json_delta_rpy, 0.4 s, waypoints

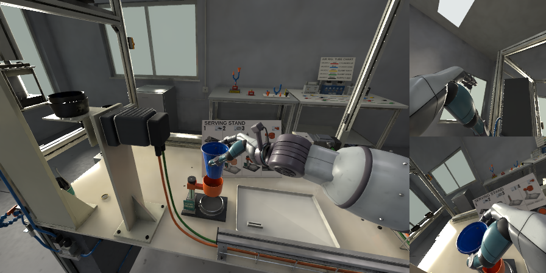R 737 61 272, 7 85 -53, 100 -10 -1, 72, tips 21 7 153, 30 101 155, 6 99 154. L 294 620 769, 93 27 -25, 0 -68 -73, 119, tips 21 14 152, 30 -130 154, 6 -130 154. Base. Head 10 27. Camera 230 16 600, 88 15 -45, 17 -98 0

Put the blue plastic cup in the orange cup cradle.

{"right": {"position": {"x": 0.8, "y": 1.2, "z": -23.8}, "rotation": {"roll": 2.0, "pitch": 1.7, "yaw": 0.0}, "grip": 0.48, "thumb": {"thumb_x": 0.6, "thumb_y": 11.0, "thumb_z": 0.0}, "index": {"index_x": 0.0, "index_y": -5.8, "index_z": -0.2}, "middle": {"middle_x": 0.1, "middle_y": -4.7, "middle_z": -0.9}}, "left": {"position": {"x": 0.0, "y": -0.2, "z": 0.1}, "thumb": {"thumb_x": -0.1, "thumb_y": -0.1, "thumb_z": 0.0}, "index": {"index_x": 0.0, "index_y": 0.1, "index_z": 0.0}, "middle": {"middle_x": 0.0, "middle_y": 0.1, "middle_z": 0.0}}, "base": {"forward": -0.1, "left": 0.1, "turn_left": 0.0}}
